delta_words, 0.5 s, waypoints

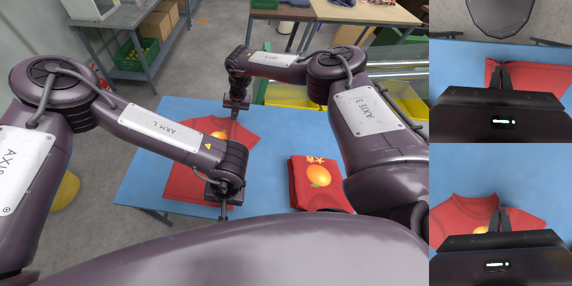R 92 572 528, -1 100 0, 99 1 -16, 4. L 28 571 141, 0 100 0, -99 0 16, 3. Base. Camera 622, 0 83 56, 100 0 0

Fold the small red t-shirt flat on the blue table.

R left 2 up 51 near 12 cw 5 close 4 L left 34 up 50 near 7 cw 5 close 2 B500500500
